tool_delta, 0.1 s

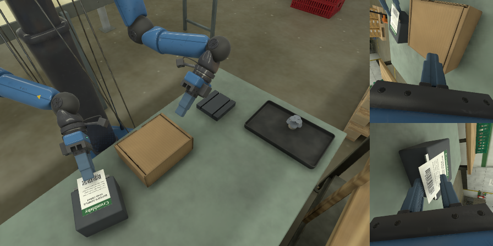R -284 572 285, 37 50 -78, 21 -87 -45, 33. L -22 513 475, -52 67 -53, 47 74 47, 0. Base. Camera 1476, -1 77 64, 100 2 0

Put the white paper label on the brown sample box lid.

R500500500500500500496 L500500500500500500501 B500500500
